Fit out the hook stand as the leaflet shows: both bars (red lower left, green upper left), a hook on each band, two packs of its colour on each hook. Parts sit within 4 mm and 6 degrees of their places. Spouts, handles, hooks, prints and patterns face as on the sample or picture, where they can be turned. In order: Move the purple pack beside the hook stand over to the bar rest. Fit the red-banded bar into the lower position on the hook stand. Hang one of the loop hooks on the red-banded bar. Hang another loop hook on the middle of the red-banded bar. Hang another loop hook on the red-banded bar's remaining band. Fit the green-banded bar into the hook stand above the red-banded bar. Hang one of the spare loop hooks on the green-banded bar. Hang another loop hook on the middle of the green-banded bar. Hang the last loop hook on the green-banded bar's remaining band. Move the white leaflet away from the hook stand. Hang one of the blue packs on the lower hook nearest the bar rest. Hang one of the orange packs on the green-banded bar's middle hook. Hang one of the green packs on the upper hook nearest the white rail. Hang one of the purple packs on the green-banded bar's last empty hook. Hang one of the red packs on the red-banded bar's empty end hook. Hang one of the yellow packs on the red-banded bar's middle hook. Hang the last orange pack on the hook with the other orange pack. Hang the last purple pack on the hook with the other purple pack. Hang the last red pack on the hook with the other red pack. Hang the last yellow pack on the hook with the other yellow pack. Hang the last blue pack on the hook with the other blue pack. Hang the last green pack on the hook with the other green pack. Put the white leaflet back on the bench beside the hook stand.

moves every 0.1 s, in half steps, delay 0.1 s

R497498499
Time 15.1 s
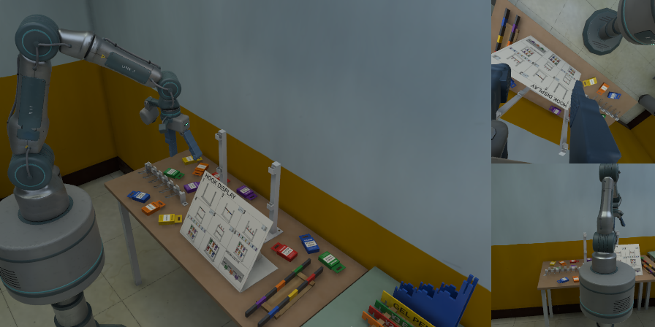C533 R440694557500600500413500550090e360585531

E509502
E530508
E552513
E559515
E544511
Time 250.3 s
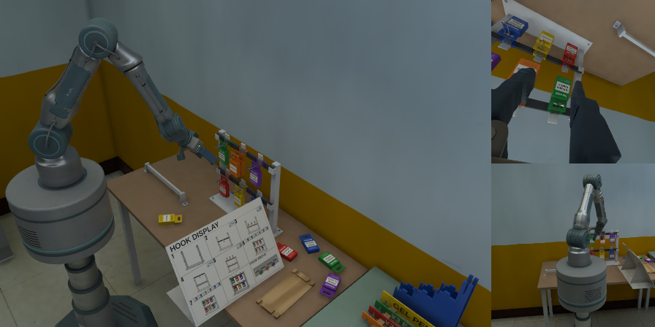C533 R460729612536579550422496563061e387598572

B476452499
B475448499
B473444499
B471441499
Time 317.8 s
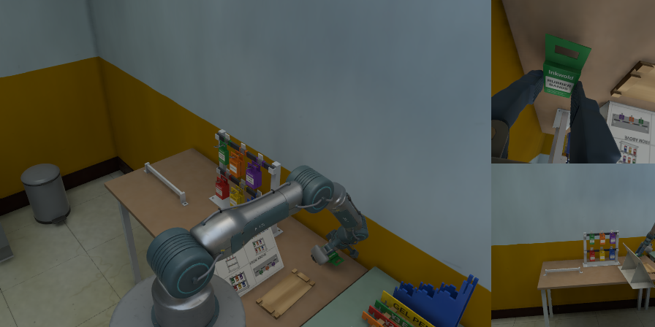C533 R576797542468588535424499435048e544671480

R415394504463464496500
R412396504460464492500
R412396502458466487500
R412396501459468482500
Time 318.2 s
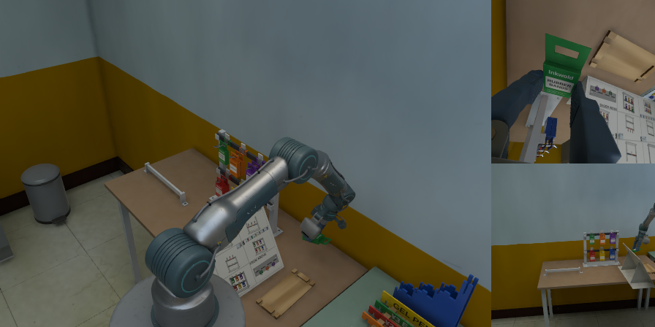C533 R560776543467594505441484421048e531653488

R414398500459468476500
R415396503459468472500
R414398506463470466500
R416400509466470462500
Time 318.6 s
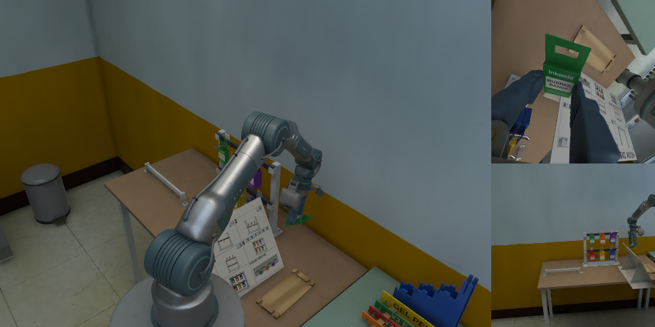C533 R542756544485595473455469416048e512637496

R413402513470470456500
R411408519474468452500
R407422525481464451500
R406440534488460456500
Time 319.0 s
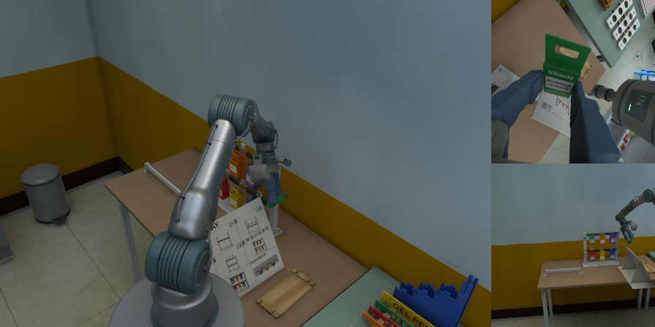C533 R524736547521587454463464414048e488627500

R403464545496456460500
R400486556502452464500
R400504569509448468500
R406514583514446471500
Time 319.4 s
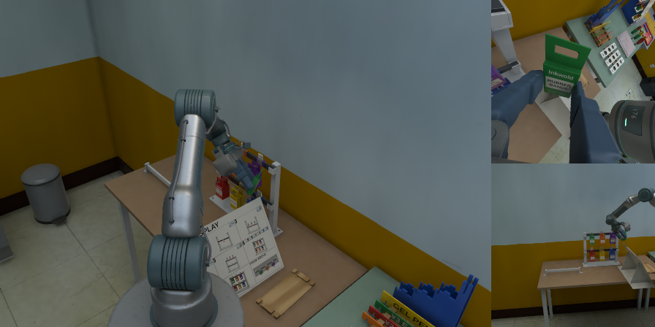C533 R504728556558573464481469407048e465625503

R414520597519446476500
R422522608522444483500
R428524612525444487500
R430524615525444490500
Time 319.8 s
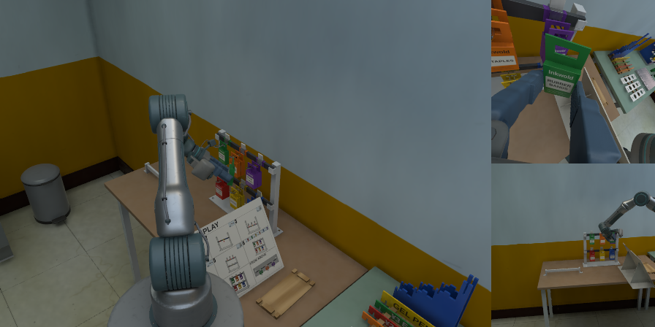C533 R485732576578562499513481403048e447630505

R435526618523444493500
R441526616521446495500
R458522603518454497500
R476516586514464500500
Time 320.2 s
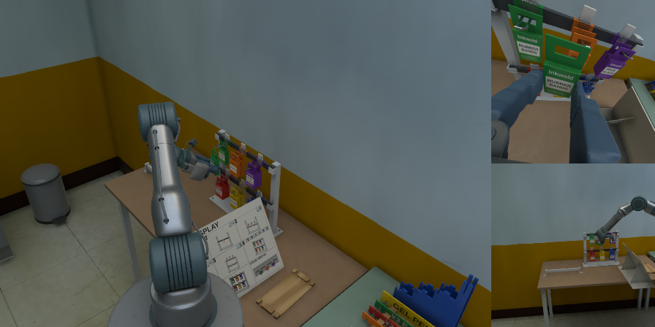C533 R470738600575554538549494413048e440638508

R498512564510476500500
R511508543506486499500
R513502522
R509496505502498501500
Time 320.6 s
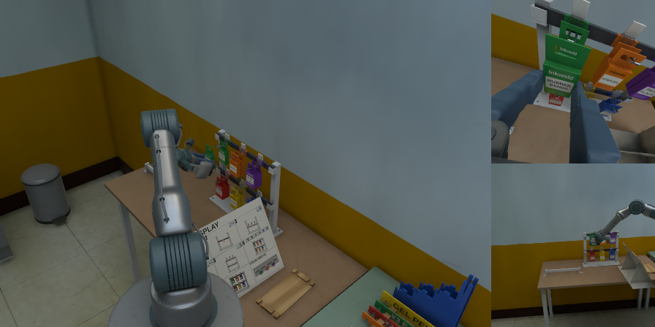C533 R467741615567550555564499423048e441644511

hold
R504496495
hold
hold
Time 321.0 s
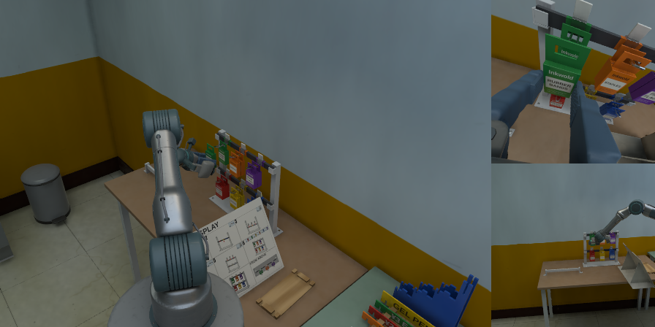C533 R468741616566550556565500424048e442644511

R504496495
R505498494
R505498494
hold
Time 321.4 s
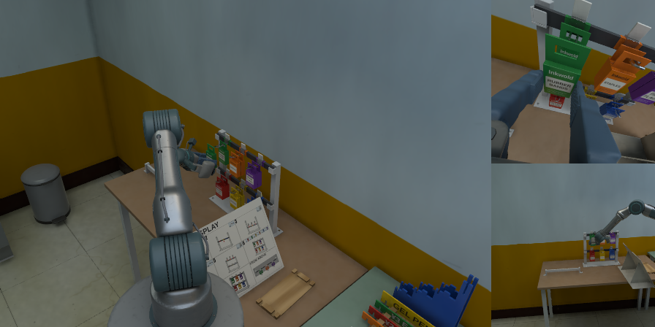C533 R469741616566550556565500424048e442644511

hold
R501496496
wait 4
R498496496
hold
hold
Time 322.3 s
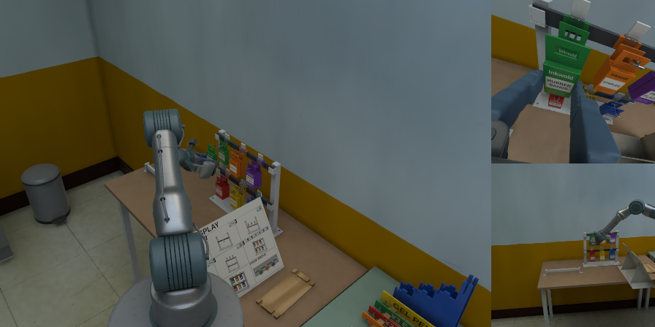C533 R469741616566550556565500424048e442644511

hold
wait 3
R507494504
R515492510502498501500
R518494513
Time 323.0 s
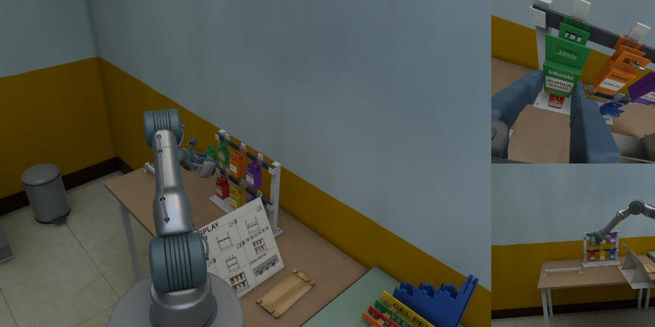C533 R470741617566550556565500424048e442644511

R516496512
R513498509
R515500507
R515500507
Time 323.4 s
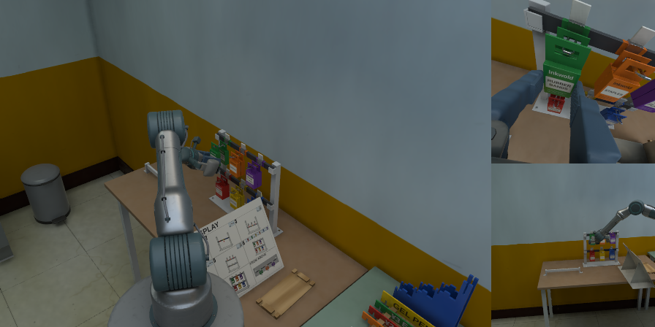C533 R473741620565550557565500424048e444645512

R515502510
R515500510
R515500510
R512500505
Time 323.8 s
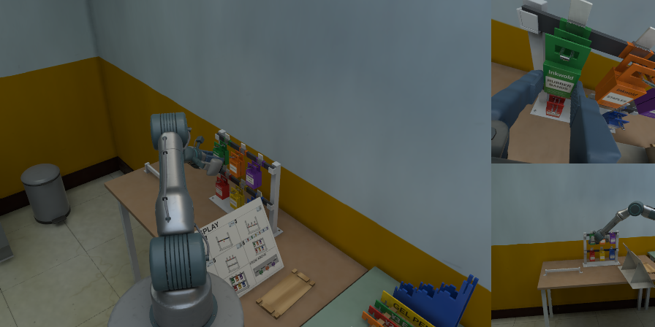C533 R476742622565550557565500424048e446648514

R506504500
hold
hold
hold
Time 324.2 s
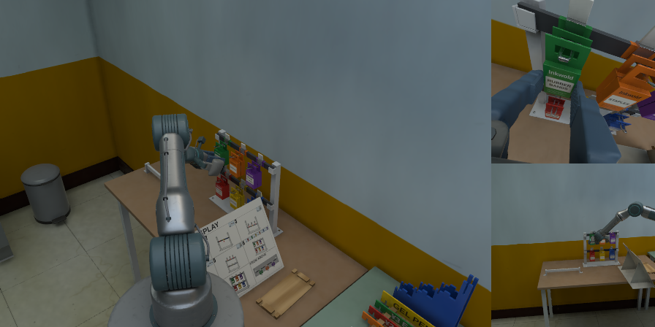C533 R477743623565550557565501424048e447649514

hold
hold
hold
R500496497500500500513
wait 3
